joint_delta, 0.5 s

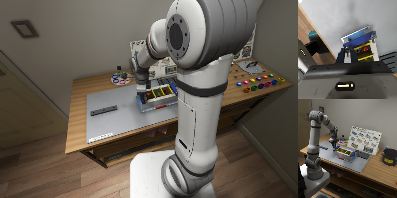R joints -18 14 122 1 45 -65, 456 133 143, -1 0 -100, 99 -13 -1, 17. Torso joints 452. Base. Camera 0 142 678, 63 -6 -77, -10 -99 0

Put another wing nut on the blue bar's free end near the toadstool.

R498504506497485505494 B500500500
